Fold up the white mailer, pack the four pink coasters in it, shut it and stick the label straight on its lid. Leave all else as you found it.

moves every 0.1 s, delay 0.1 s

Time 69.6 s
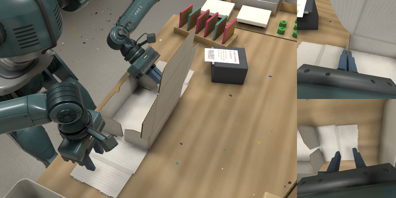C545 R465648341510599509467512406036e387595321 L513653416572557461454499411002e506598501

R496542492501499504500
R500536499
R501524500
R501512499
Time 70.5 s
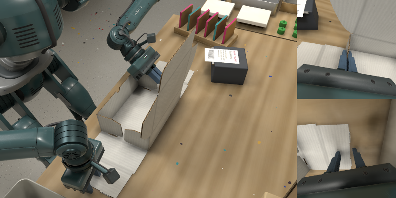C545 R463664337504599511469512406036e387601320 L513653416572557461454499411002e506598500

R506503510504499498500
R506502509505499498500
R504501505505499497500
R503499504505500491500
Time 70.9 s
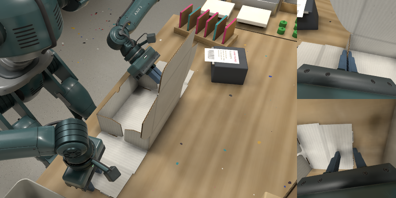C545 R464663339505599513469514406038e387601320 L513653416572557461454499411002e506598501

R503497504504501485500
R503497504501502483500
R504498505499504484500
R505497505501509489500
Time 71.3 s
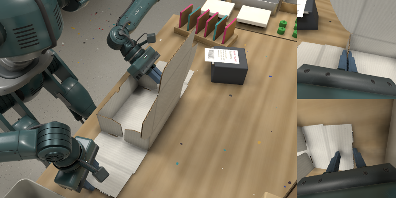C545 R464662339523596516470522407038e377603319 L513653416572557461454499411002e506598501

R505496505504514495500
R505495501504515499500
R504492500504513501500
R503487502501507502500e504492500 Le500507496
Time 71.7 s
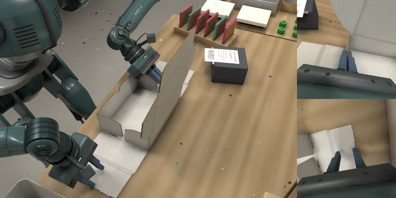C545 R465661340535593513457528414036e372603319 L513653416572557461454499411002e506598501

R503483503498502502500e505489500
R504479505496500503500
R505476507495499504500
R507473511494499504500
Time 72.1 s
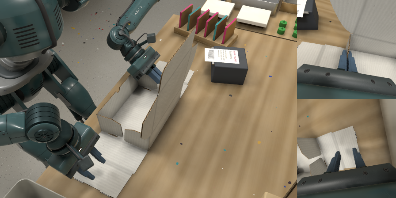C545 R466653342532594509450525417036e375599319 L513653416572557461454499411002e506598501

R509470515494499504500
R512470520495498503500
R514471524497498503500
R518474531499497503500
